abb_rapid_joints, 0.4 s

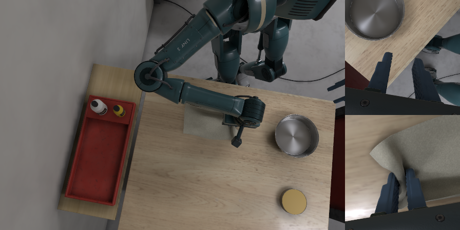R joints 26 72 -39 129 -111 93 -100, 323 -314 14, -1 -3 -100, -53 -85 3, 12. L joints 100 26 -93 110 -76 65 -13, 383 -32 166, -3 -41 -91, -100 9 -1, 30. Torso joints 407. Base. Camera 361 -566 922, -17 7 -98, 43 90 -1
T_ROB_R: MoveAbsJ [26.3,72.0,-39.4,128.7,-110.7,92.7,-99.8], vmax, fine, tool0;
T_ROB_R: g_MoveTo 12.4;
T_ROB_L: MoveAbsJ [99.7,26.3,-92.7,109.6,-76.4,64.6,-13.4], vmax, fine, tool0;
T_ROB_L: g_MoveTo 30.1;
Set_torso [407.5];
Set_base [0.0,0.0,0.0];

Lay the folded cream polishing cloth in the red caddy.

T_ROB_R: MoveAbsJ [25.9,72.1,-39.7,128.4,-111.0,92.0,-100.2], vmax, fine, tool0;
T_ROB_R: g_MoveTo 5.6;
T_ROB_L: MoveAbsJ [99.7,26.1,-92.7,109.4,-76.3,64.7,-13.4], vmax, fine, tool0;
Set_base [-0.1,0.0,0.0];
